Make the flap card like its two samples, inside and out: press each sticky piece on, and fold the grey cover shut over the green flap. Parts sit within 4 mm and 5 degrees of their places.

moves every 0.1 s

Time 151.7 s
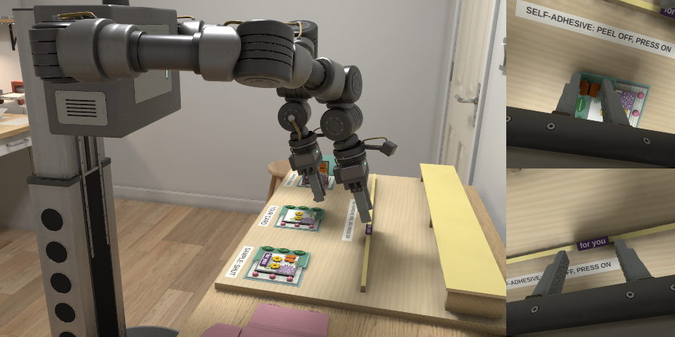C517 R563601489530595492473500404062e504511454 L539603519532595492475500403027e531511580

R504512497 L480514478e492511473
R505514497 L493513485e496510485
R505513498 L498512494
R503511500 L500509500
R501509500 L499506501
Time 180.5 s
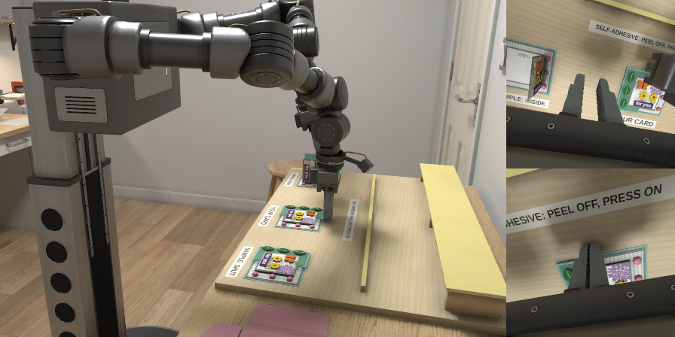C517 R544610511501600500475500403009e506512472 L545583547525597493475500403018e531492607

R484470493498500494540
R472467489498500490540
R465466486497500488540
R464465486497500488540
R465466487496500488540e493467485
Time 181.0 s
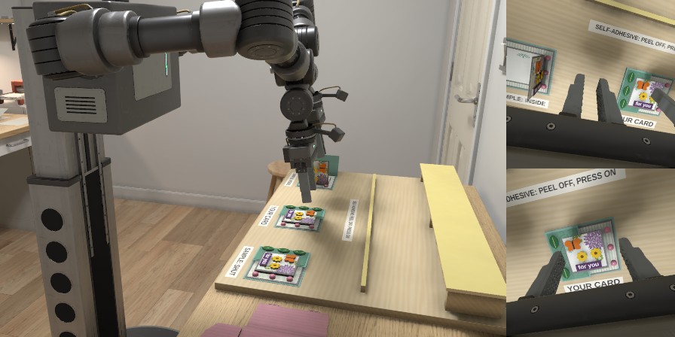C517 R531594506518598496475501403081e504498457 L544583547525597493475500403018e531492607

R466467488496500488529e493466494 L500500501
R472474491497500491500e493466503
R479481492498500493500e493469508
R488490495e496481507
Re498492504
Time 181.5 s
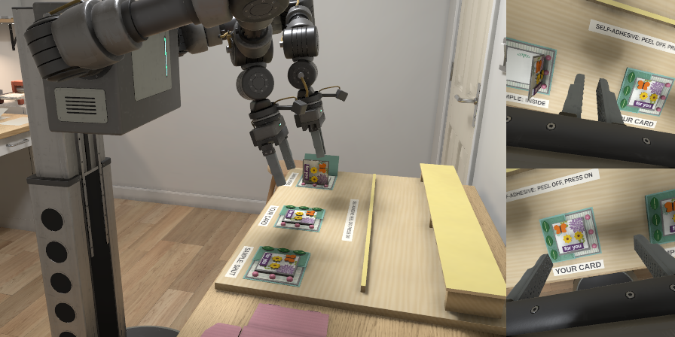C517 R518581501534594492475501403110e500482457 L544582547525597493475500403018e531492607

hold
hold
hold
hold
hold
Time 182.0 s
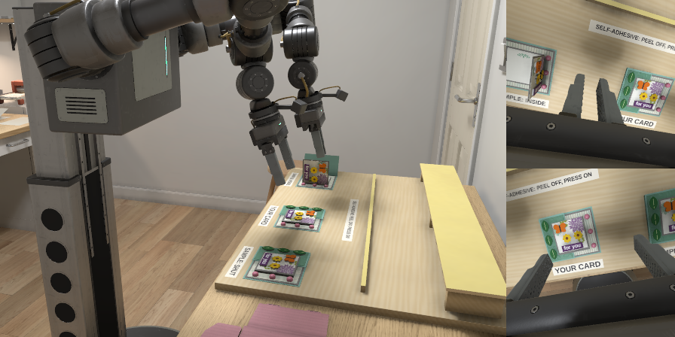C517 R518581501533594492475500403110e500482457 L545583547525597493475500403018e531492607

hold
hold
hold
hold
hold
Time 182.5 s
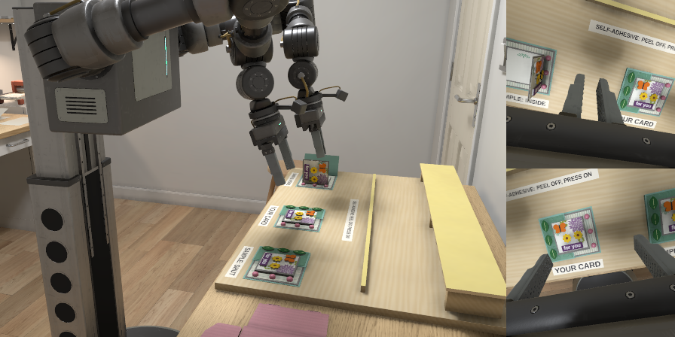C517 R518581501533594492475500403110e500482457 L545583547525597493475500403018e531492607

hold
hold
hold
hold
hold
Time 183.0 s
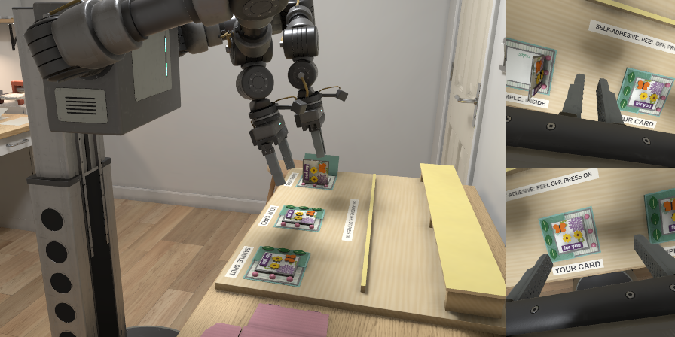C517 R518581501533594492475500403110e500482457 L545583547525597493475500403018e531492607

done
